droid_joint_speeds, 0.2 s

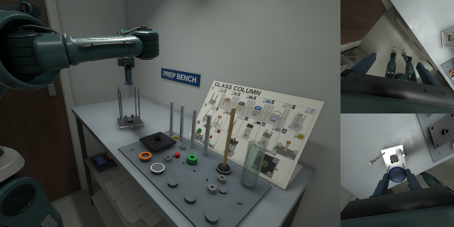R joints 98 48 -90 91 -85 96 -83, 500 -259 242, 0 -1 -100, -81 -59 1, 46. L joints 109 39 -83 108 -69 103 -107, 393 138 338, 0 0 -100, 0 -100 0, 110. Torso joints 491. Base. Camera -299 -676 412, 91 22 -36, 25 -97 3

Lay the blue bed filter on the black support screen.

[-0.03, -0.20, 0.00, -0.21, -0.03, -0.03, -0.04, 0.67, 0.00, 0.00, 0.00, 0.00, 0.00, 0.00, 0.00, 0.00, 0.000, 0.000, 0.000, 0.00]
